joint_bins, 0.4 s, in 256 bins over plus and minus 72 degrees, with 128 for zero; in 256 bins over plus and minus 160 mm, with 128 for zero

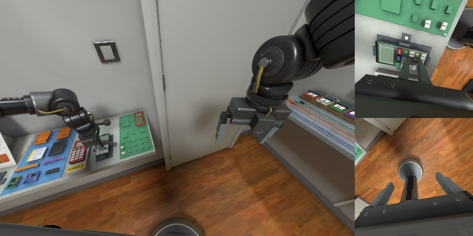R joints 136 27 -97 133 -70 39 -159, 353 -158 320, 0 0 -100, 0 -100 0, 110. L joints 107 59 -124 110 -69 1 -107, 451 436 57, 0 0 -100, -91 -42 0, 20. Torso joints 823. Camera 132 6 594, 72 5 -69, 7 -100 0

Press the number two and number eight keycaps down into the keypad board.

128 128 128 128 128 128 128 255 124 127 128 123 131 127 125 47 128
